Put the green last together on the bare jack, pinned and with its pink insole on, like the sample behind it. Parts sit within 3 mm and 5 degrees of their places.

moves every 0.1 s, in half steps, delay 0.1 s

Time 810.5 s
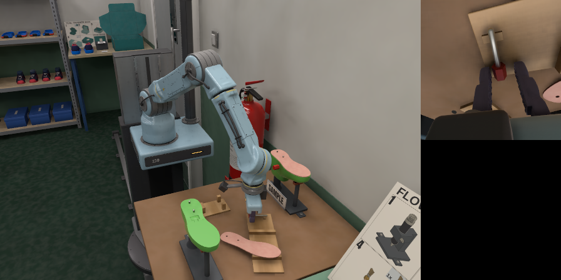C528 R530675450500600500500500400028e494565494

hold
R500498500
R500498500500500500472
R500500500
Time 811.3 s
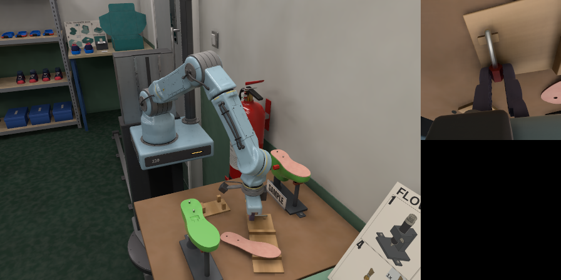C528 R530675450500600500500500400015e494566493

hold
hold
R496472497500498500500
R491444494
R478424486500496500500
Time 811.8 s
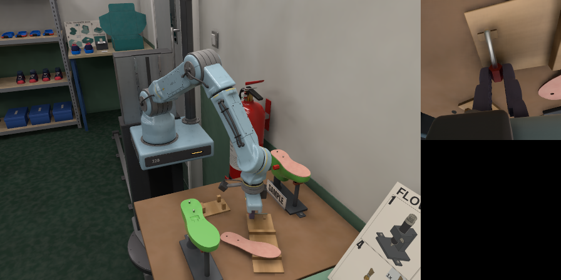C528 R530671449500600500501500400014e493564494

R468418475500494500500
R461412470500494500500
R459410470502494500500
R457412467502492500500
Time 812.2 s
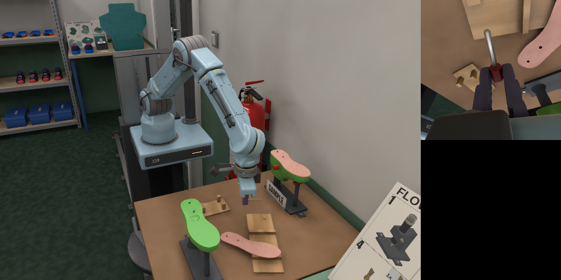C528 R523653444500600500504500400014e485554497

R454416467500492500500
R446424461500492500500
R439432456502490500500
R433446448502488500500
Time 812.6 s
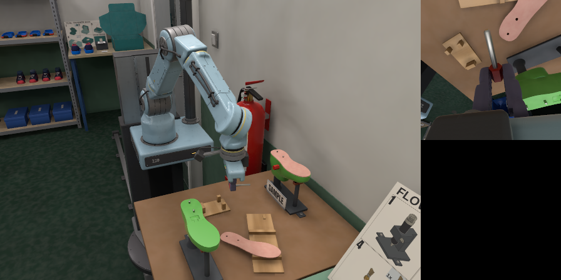C528 R512635436500600500511500401014e475547498

R427458443500488502500
R424472442500488500500
R420484440500488500500
R416492437502486500500
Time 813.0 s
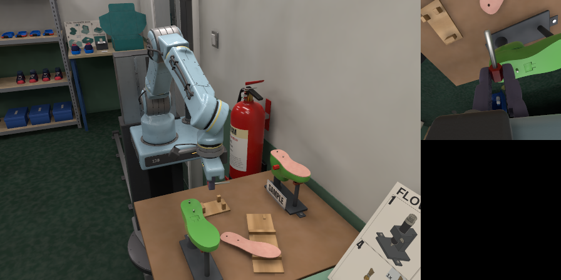C528 R496627424499600501520501402014e466547494

R418498437502486500500
R416500437500486500500
R416502439500488500500
R424514442500488500500
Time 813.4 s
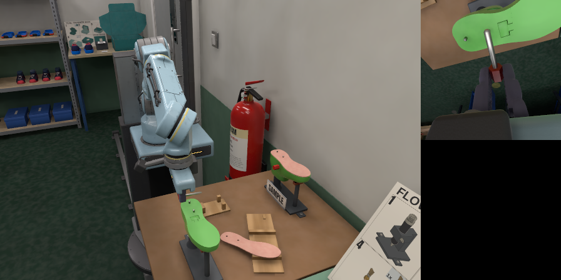C528 R477626410499600502530502405014e457553486

R433534448500488502500
R457560467
R486578487
R506572501
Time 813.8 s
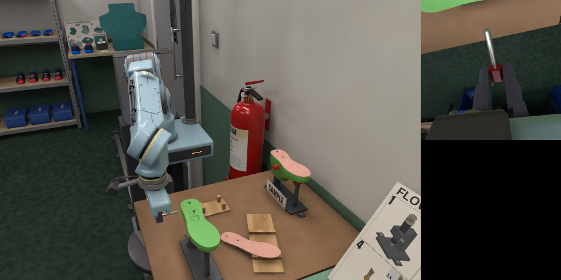C528 R465636401498600502536503407014e451563478

R515552507e513510494
R513526507
hold
hold
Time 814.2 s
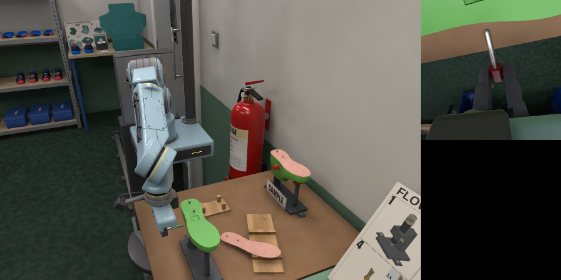C528 R468645402498600502536503407014e452566476

R500500500
hold
R504502501500498498500
R508502502
R509502504
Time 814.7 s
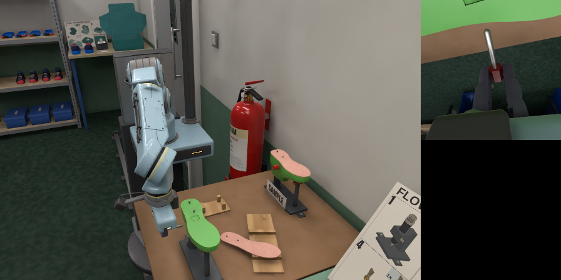C528 R468646402499600502537502407014e452566476

R511502504
R511500504
R511500504
R509500504
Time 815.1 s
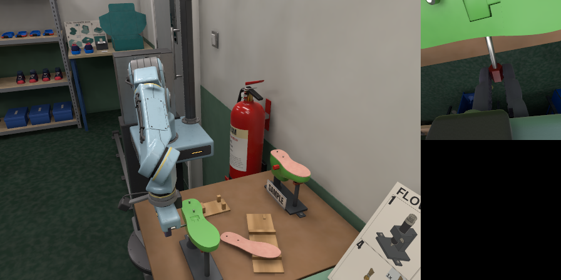C528 R470646403499600502537502407014e453566476

R509500504500498500500
R509500504
R511498504500498500500
R512498502500496500500
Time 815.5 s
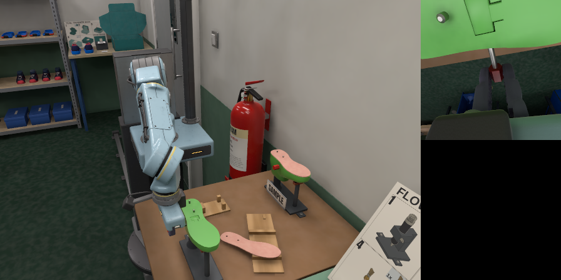C528 R472646404499600502538502407014e454565477

R512500502
R512500502
R509500504500498500500
R509500504500496500500
